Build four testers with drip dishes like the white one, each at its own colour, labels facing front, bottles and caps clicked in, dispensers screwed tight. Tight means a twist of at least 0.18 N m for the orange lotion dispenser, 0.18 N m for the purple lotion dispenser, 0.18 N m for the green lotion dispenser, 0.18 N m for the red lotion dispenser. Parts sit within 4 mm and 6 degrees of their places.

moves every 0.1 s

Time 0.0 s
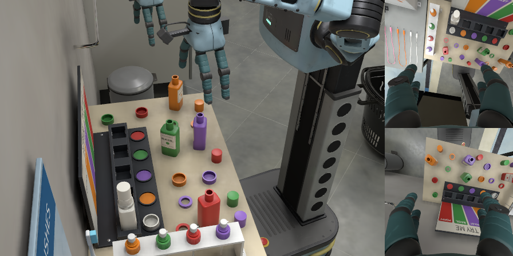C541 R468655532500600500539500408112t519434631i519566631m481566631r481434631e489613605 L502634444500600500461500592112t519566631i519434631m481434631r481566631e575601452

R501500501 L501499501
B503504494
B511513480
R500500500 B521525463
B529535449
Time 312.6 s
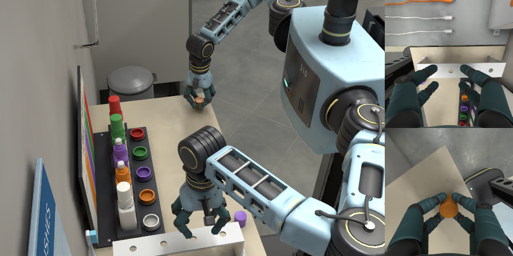C541 R503740560500600500594500467007t519489630i519512630m481510630r481490630e558651601 L500699401500600500401500483040t519528631i519472631m481472631r481528631e558646351

R497474491m500490495r500510495
R490472478m500491496
R483471463
R476471449
R472470440
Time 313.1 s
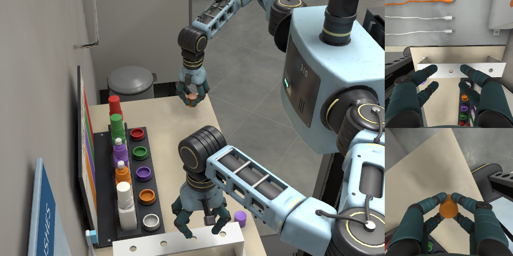C541 R495727546500600500594500467006t519490630i519512630m481510630r481490630e549650600 L500699401500600500401499483040t519528631i519472631m481472631r481528631e558646351

R470469436
R470469435
R470469434e433483461 Le500500501
R470470434e439480456
R470471434 Le499499501
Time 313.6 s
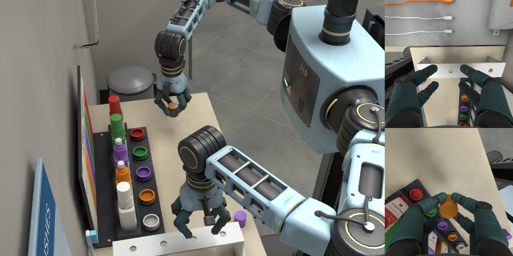C541 R481714516500600500594500467006t519490630i519512630m481510630r481490630e517645585 L500699401500600500401499483040t519528631i519472631m481472631r481528631e558646351

R469472435
R469472435
R470474435
R470477435
R469479435
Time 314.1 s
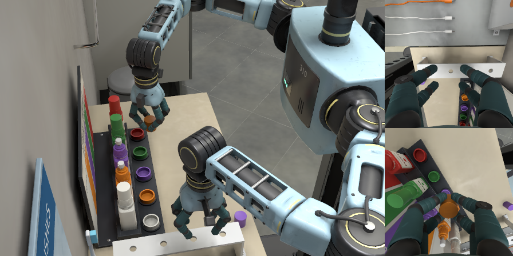C541 R466702486501600501594499467006t519490630i519512630m481510630r481490630e498639559 L500699401500600500401499483040t519528631i519472631m481472631r481528631e558645351

R469483436
R470487437e489497429
R472493443
R475498450
R483507466
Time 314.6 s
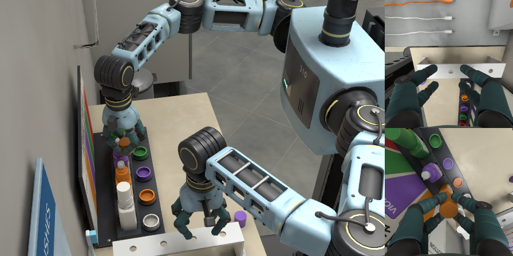C541 R454698459501600501594499467006t519490630i519512630m481510630r481490630e493639527 L500699401500600500401499483040t519528631i519472631m481472631r481528631e558645351

R489514482
R495521495
R497523501
R500518502
R500509501t499506498i501489496m501492497r501509497
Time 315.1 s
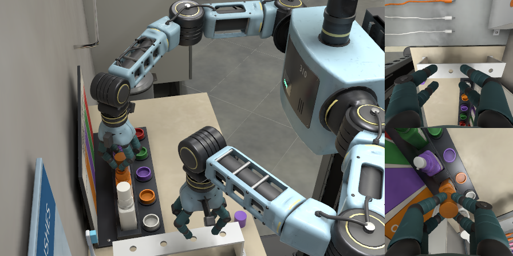C541 R452706456500600500594500467006t519490630i519512630m481510630r481490630e493644520 L500699401500600500401500484040t519528631i519472631m481472631r481528631e558645351

hold
Ri501489495m501492497r501510496
R501500502
hold
Ri501490496m501491497r501510496
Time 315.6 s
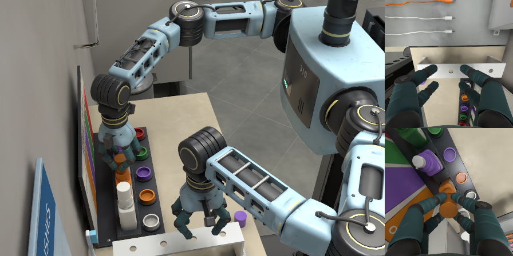C541 R451707456500600500594500467006t519489630i519511630m481510630r481490630e493644520 L500699401500600500401500483040t519528631i519472631m481472631r481528631e558645351

Ri501490496m501491497r501510496
Ri501490496m501491497r501510496
R501499502i501489495m501491496r501510495
R502499503i501489495m501491496r501510496
Ri501489496m501491496r501510496
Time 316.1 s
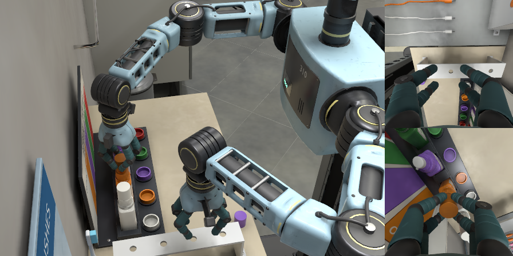C541 R451707456500600500594500467006t519489630i519511630m481510630r481490630e493644521 L500699401500600500401500483040t519528631i519472631m481472631r481528631e558645351

Ri501490496m501492496r501510496
Ri501490495m501492496r501510495
Ri501489495m501492496r501510496
Ri501489495m501492496r501510495
R500500501i501489496m501491497r501509496
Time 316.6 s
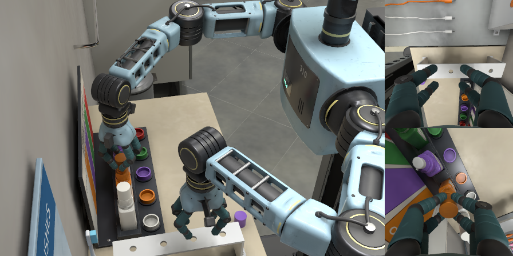C541 R452706456500600500594500467006t519489630i519511630m481510630r481490630e493644521 L500699401500600500401500483040t519528631i519472631m481472631r481528631e558645351

R500502500i501490496m501492497r501509496
R500503500i501489496m502492497r502509496
R500504500i502489495m502491496r502509496
R500504501i502489495m502491496r502509496
R501504502i502489495m502491496r502509496
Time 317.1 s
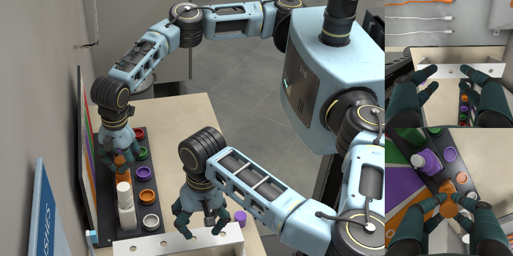C541 R451708456500600500594500467006t519490630i519511630m481510630r481490630e493645520 L500699401500600500401500483040t519528631i519472631m481472631r481528631e558645351

R501503502i502489495m502491496r502509496
Ri502489495m502491496r502509496
Ri502489495m502492496r502510496
Ri502489495m502492496r502510496
Ri502489495m502492496r502510496
Ri502489495m502492497r502509496
Rt499503499i501495498m501496498r501505498
R501500501t500501500i500501500m500500501r500501500
R501501501t500498500i500502500m500502500r500498500
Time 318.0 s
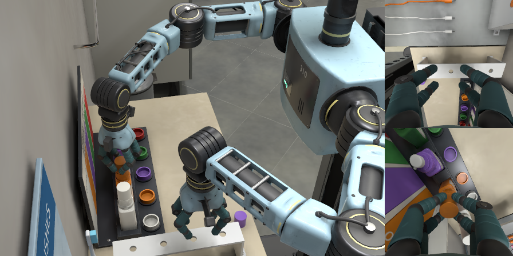C541 R451709456500600500594500467008t519489630i519513630m481511630r481489630e493646520 L500699401500600500401500483040t519528631i519472631m481472631r481528631e558645351

Rt500496500i500504500m500504500r500496500
R501502501t500488500i500510500m500511500r500488500
R501503502t499473500i500526500m500527500r500473500
R501503502t499476500i500525500m500525500r500473500
R502504502t499486500i500515500m500516500r500484500
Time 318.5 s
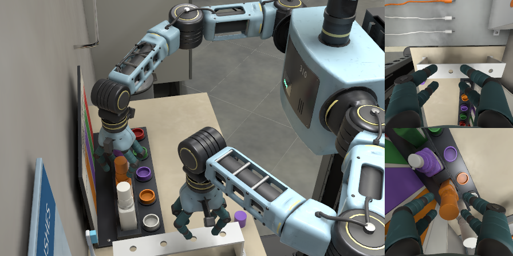C541 R451710456500600500594500467056t519464631i519536631m481534631r481465631e493646520 L500699401500600500401500483040t519528631i519472631m481472631r481528631e558645351

R502506502t500497500i500505500m500506500
R502507502r500500501
R501508501
R501507501r500501500
R501507501
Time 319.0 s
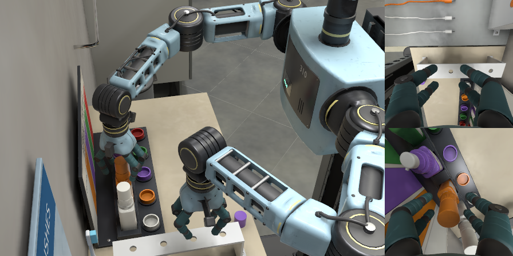C541 R451714456500600500594500467059t519463631i519538631m481537631r481463631e493648520 L500699401500600500401500483040t519528631i519472631m481472631r481528631e558645351

R501507502
R501507502
R501507501
R501510501
R501513501e501503495
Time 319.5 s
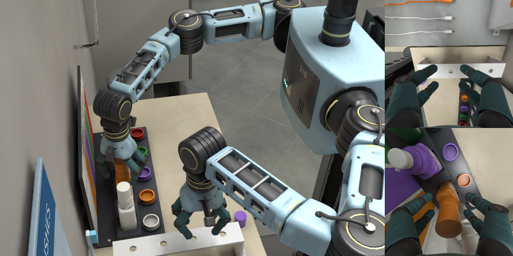C541 R451718456500600500594500467059t519463631i519538631m481537631r481463631e493650519 L500699401500600500401500483040t519528631i519472631m481472631r481528631e558645351

R501516502e501505496
R501517502
R501516501
R501514501
R501512501
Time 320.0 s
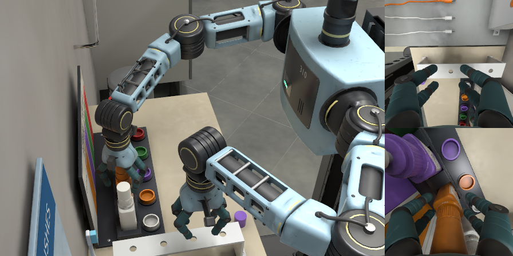C541 R451725456500600500594500467059t519463631i519538631m481537631r481463631e494653518 L500699401500600500401500483040t519528631i519472631m481472631r481528631e558646351

R501511501
R502510501
R502512502
R501514502
R501515502
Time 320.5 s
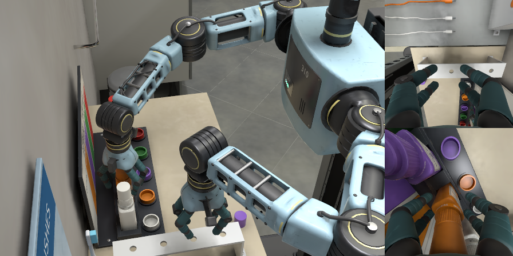C541 R451727456500600499594500467059t519463631i519538631m481537631r481463631e494654517 L501698401499600500401499483040t519528631i519472631m481472631r481528631e558646351

R501515502
hold
R501515502
hold
hold
R501516502
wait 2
R501511502
R501506502
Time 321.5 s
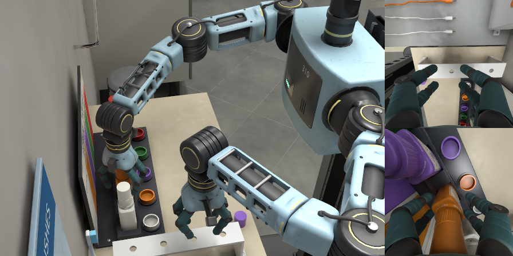C541 R451727456500600499594500467059t519463631i519538631m481537631r481463631e494655517 L501698401499600500401499483040t519528631i519472631m481472631r481528631e558646351

R501500502
R501495502
R502488502
R502479502
R502466501
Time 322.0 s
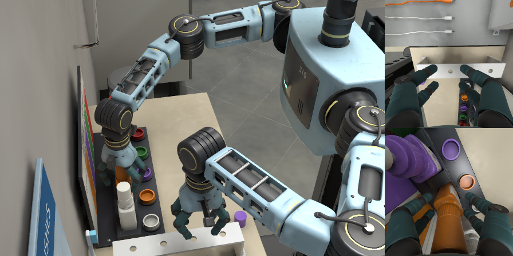C541 R451723456500600500594500467059t519463631i519538631m481537631r481463631e494653519 L500699401500600500401500483040t519528631i519472631m481472631r481528631e558646351

R502456501e498477503
R502450501e500474503
R504451501e500475501
R512458499e500480502
R523468497t500506500i500494500m500494500r500506500e500483506
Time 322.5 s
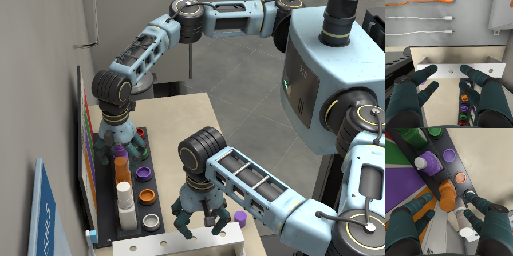C541 R452704456500600500594500467059t519463631i519538631m481537631r481463631e493642521 L500699401500600500401500483040t519528631i519472631m481472631r481528631e558646351

R539482494t500512500i500488500m500488500r500512500e500487511
R553494491t500512500i500488500m500488500r500512500
R563506489t500507500m500492500r500507500
R567515488t500503499i500494499m500494499r500506499
R569522487t500503500i500496500m500496500r500504500e500504495
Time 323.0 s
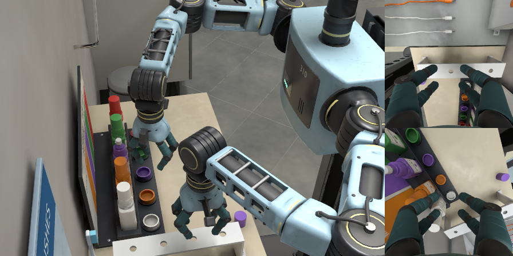C541 R475700451499600500594501467034t519475631i519525631m481525631r481475631e493638526 L500699401500600500401500483040t519528631i519472631m481472631r481528631e558645351

R569527487t500502500i500497500r500504500e501504488
R569531487t500505499i500493498m500493498r500508498
R569534487t500501500i500498500m500498500r500502500
R570536487t500504500i500494499m500494499r500506499
R569536488t500499501i500502501m500502501r500497501
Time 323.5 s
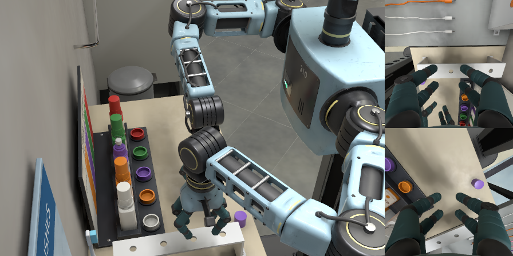C541 R506714444499600500594501467024t519479630i519520630m481519630r481481630e494642518 L500699401500600500401500483040t519528631i519472631m481472631r481528631e558646351

R563536489
R554535490e510516468
R538534494i500502501e509515476
R522531497
R509524500
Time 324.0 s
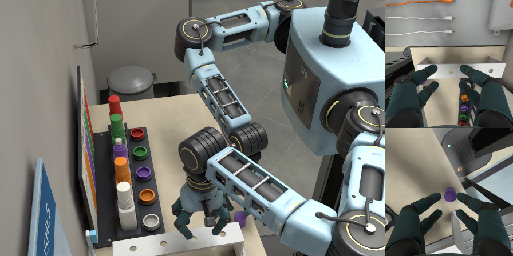C541 R528730440500600500594500467028t519478631i519522631m481521631r481479631e498650505 L500699401500600500401500483040t519528631i519472631m481472631r481528631e558646351

R503515501
R501508501
hold
hold
hold
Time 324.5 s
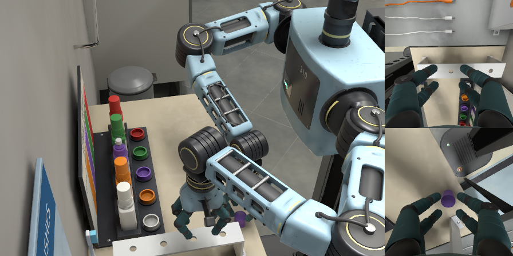C541 R528734440500600500594500467028t519478631i519522631m481521631r481479631e498652504 L500699401500600500401499483040t519528631i519472631m481472631r481528631e558646351

hold
R501507501
R501515501t500501500i500499500
R501521500t500503499i500494498m500495499r500505499
R500520500t500504500i500495500m500496500r500504500
R500514501t500504500
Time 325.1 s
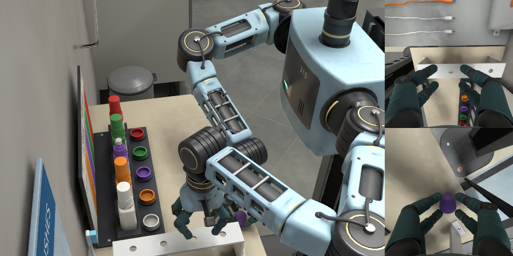C541 R528741439500600500594500467022t519481630i519519630m481519630r481481631e499656503 L500699401500600500401500483040t519528631i519472631m481472631r481528631e558646351

Rt500503500i500495499m500496499r500505499
R501502501t500503500i500496500m500497500r500504500
Rt500504500i500496500m500496500r500504500
Ri500497501m500497501r500503501
Rt500504501i500496501m500497501r500504501
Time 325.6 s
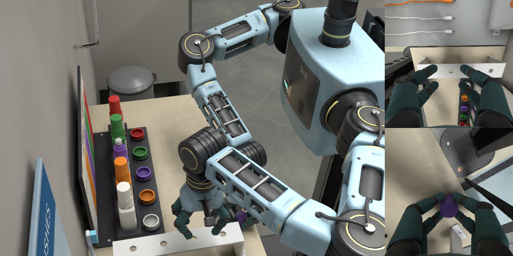C541 R528743439500600500594500467012t519486631i519514631m481514631r481486631e499657503 L500699401500600500401500483040t519528631i519472631m481472631r481528631e558646351

Rm500499500r500499500
R500499501t500502499i500496498m500496498r500504498
R500494501t500505497i500491496m500491496r500509496
R500487502
R498479503i500493497
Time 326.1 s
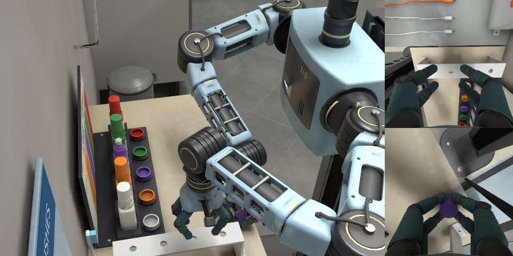C541 R528741439500600500594500467007t519488630i519511631m481513630r481488630e499656504 L500699401500600500401500483040t519528631i519472631m481472631r481528631e558646351

R492472505i500493497
R478468511
R463465518t500504498i500492496m500491496r500509496
R449464525t500505498i500491496m500490496r500510496e487476541
R441463529i500490496m500489496r500511496e490474543
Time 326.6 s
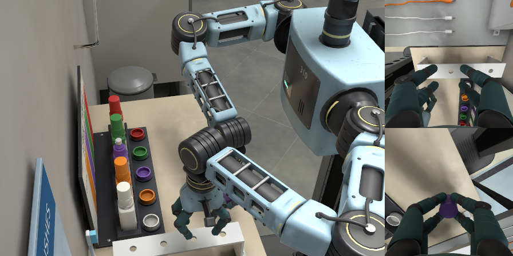C541 R516726445500600499594500467005t519489630i519510630m481512630r481488630e494647515 L500699401500600500401500483040t519528631i519472631m481472631r481528631e558646351

R437462531m500490496r500511495e493477544
R436462531t499505498
R435462532i500491496
R435464532
R435467532
